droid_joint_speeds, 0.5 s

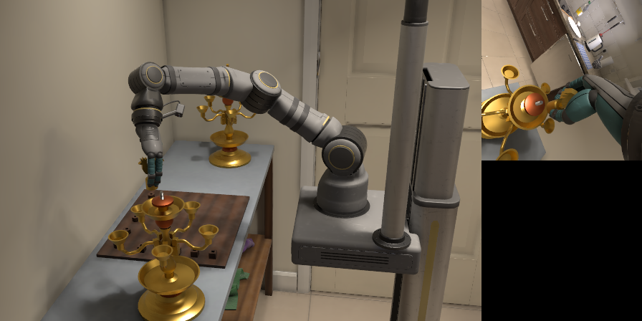R joints 8 55 81 56 -26 80 -66, 463 316 337, 12 5 -99, -40 92 0, 17, tips 12 23 104, 19 53 105, 6 54 105. Torso joints 491. Base. Camera 77 1316 857, 17 -89 -42, -98 -18 -2

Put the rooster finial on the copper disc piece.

[0.11, -0.04, 0.03, 0.17, 0.03, -0.06, 0.03, 0.97, 0.003, 0.001, -0.001, 0.000, 0.000, 0.000, 0.000, 0.000, 0.000, 0.000, 0.000, 0.000, 0.000]
